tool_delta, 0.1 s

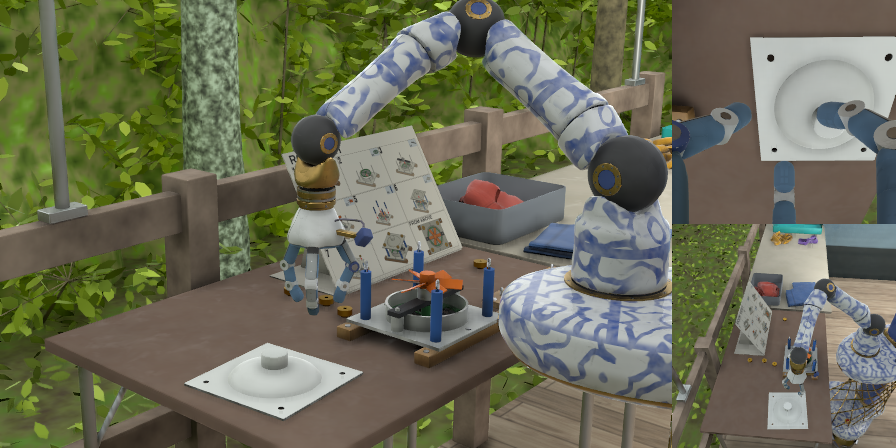R -30 535 1455, 0 100 0, -92 0 -39, 57, tips 0 -36 147, 32 18 147, -31 18 147. Base. Camera 665, 0 27 96, 100 0 0

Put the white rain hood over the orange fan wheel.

R497548518499500499501t500500500i500500500m500500500 B500500500
